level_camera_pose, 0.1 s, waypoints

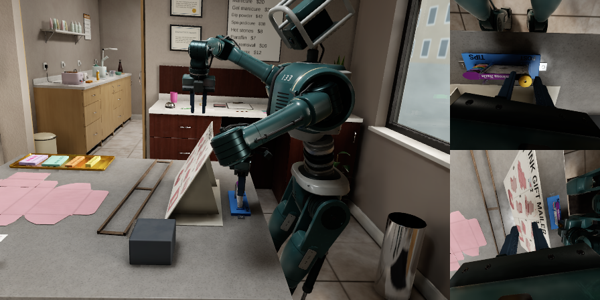R -86 202 1217, -1 98 19, 100 0 4, 28. L 82 465 1121, 0 100 -1, -16 -1 -99, 37. Base. Camera 547, 1 28 96, 100 -5 0
R479551554499598519600500504028 L521616530500600499484499401037 B500500500

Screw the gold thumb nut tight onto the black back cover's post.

R479551554500598519600499506028 L521616530500600499532499405000
